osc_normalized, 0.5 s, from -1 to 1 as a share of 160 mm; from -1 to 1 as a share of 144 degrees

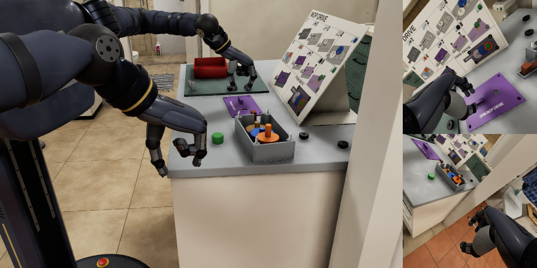R 452 -107 1006, 0 0 -100, 69 72 0, 27, tips 15 17 124, 15 75 125, 6 43 74, -10 41 66, -21 39 59. L 402 480 943, 0 0 -100, -90 -44 0, 22, tips 15 -28 124, 24 -65 125, 6 -65 125, -10 -40 66, -22 -39 59. Base. Camera 655 -511 1286, -34 83 -45, 93 35 -4

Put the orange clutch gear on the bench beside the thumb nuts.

[0.000, 0.000, 0.000, 0.000, 0.000, 0.000, 0.45, 0.000, 0.000, 0.000, 0.000, 0.000, 0.000, 0.000, 0.000, 0.000, 0.000, 0.000, 0.000, 0.000, 0.000, 0.000, -0.002, 0.000, 0.217, 0.000, 0.000, 0.000, 0.55, 0.000, 0.000, 0.000, -0.003, -0.007, 0.003, 0.000, 0.000, 0.000, 0.000, 0.000, 0.000, 0.000, 0.000, 0.000, 0.000, 0.000, 0.000]
